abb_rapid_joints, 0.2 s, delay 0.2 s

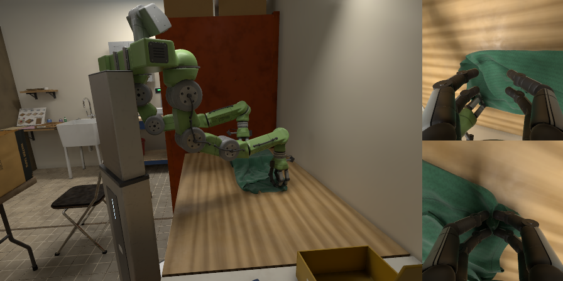R joints 14 5 50 42 139 121 -128, 546 -319 16, 0 0 -100, -31 -95 0, 4, tips 18 -12 144, 18 8 142, -18 10 143, -18 -10 143. L joints -31 20 62 21 65 -134 -48, 497 -126 146, -18 -19 -97, 66 70 -26, 49, tips 18 32 146, 18 -33 147, -18 -32 146, -18 33 147. Torso joints 713. Base. Camera -378 -902 533, 62 74 -25, 76 -65 -5
T_ROB_R: MoveAbsJ [14.5,4.8,50.4,42.4,138.5,120.6,-127.7], vmax, fine, tool0;
T_ROB_R: g_MoveTo 4.5;
T_ROB_R: Set_thumb [18.4,-12.5,143.6];
T_ROB_R: Set_index [18.4,8.0,142.3];
T_ROB_R: Set_middle [-18.4,9.7,143.2];
T_ROB_R: Set_ring [-18.4,-9.6,142.8];
T_ROB_L: MoveAbsJ [-30.9,20.2,62.2,21.1,65.3,-134.4,-48.3], vmax, fine, tool0;
T_ROB_L: g_MoveTo 49.0;
T_ROB_L: Set_thumb [18.4,32.4,146.2];
T_ROB_L: Set_index [18.4,-32.6,146.7];
T_ROB_L: Set_middle [-18.4,-32.4,146.2];
T_ROB_L: Set_ring [-18.4,32.7,146.6];
Set_torso [712.7];
Set_base [0.0,0.0,0.0];

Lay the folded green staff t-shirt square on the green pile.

T_ROB_R: MoveAbsJ [14.0,5.1,50.1,42.3,138.6,120.5,-127.2], vmax, fine, tool0;
T_ROB_R: g_MoveTo 12.0;
T_ROB_R: Set_thumb [18.3,-14.2,146.3];
T_ROB_R: Set_index [18.4,10.1,144.7];
T_ROB_R: Set_middle [-18.4,10.1,145.2];
T_ROB_R: Set_ring [-18.4,-11.5,144.7];
T_ROB_L: MoveAbsJ [-30.9,20.3,62.0,21.1,65.2,-134.4,-48.4], vmax, fine, tool0;
T_ROB_L: g_MoveTo 49.5;
T_ROB_L: Set_thumb [18.4,32.7,146.3];
T_ROB_L: Set_index [18.4,-32.9,146.8];
T_ROB_L: Set_middle [-18.4,-32.7,146.3];
T_ROB_L: Set_ring [-18.4,32.6,146.6];
